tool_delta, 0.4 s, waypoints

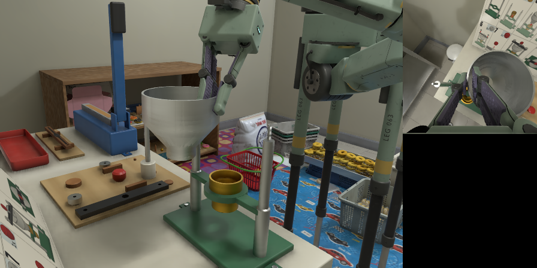R 19 106 469, -23 84 -50, -90 1 43, 9. Camera 1158, 0 31 95, 100 -1 0

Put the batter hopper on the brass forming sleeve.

R448440494508499489491
